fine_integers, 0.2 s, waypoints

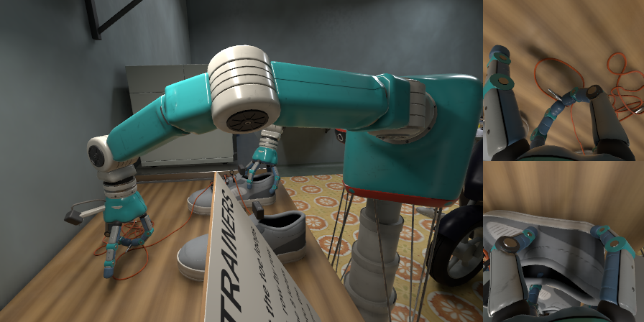R 370 172 53, 9 39 -92, -99 16 -3, 92, tips 0 -57 123, 59 0 123, 0 48 123, -54 0 123. L 519 539 36, -1 1 -100, 90 44 0, 0, tips 0 6 111, 91 0 113, 0 -7 111, -89 0 114. Base. Camera 100 817 364, 43 -85 -30, -89 -45 -3
36971,17208,5347,-18117,21200,3437,9156,0,-5700,12281,5860,0,12319,0,4796,12310,-5361,0,12318,51894,53933,3623,-16585,-26532,-130,6,0,636,11052,9087,0,11254,0,-710,11060,-8945,0,11368,0,0,0

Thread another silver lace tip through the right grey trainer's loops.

36956,17229,5277,-18127,21231,3562,7659,0,-2101,11695,1160,-1300,11519,-400,1398,11412,-561,-1300,10919,51980,53940,3670,-16581,-26528,-109,0,0,-51,10543,8686,0,11580,0,396,10257,-8700,0,11531,4,1,-4
